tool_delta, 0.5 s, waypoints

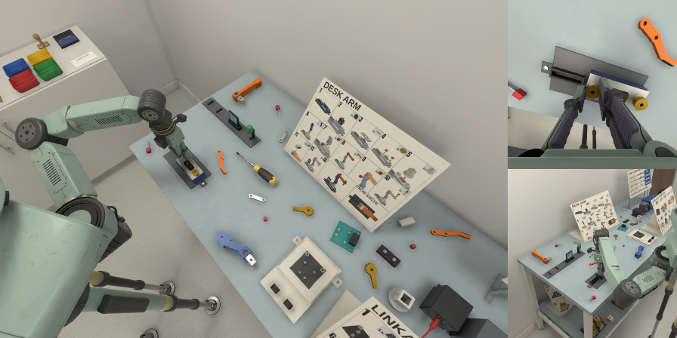R -310 729 495, 0 100 0, 85 0 -52, 22. Base. Camera 795, -5 86 50, 100 5 0

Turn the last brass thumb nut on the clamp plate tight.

R500501500500500629478 B500500500
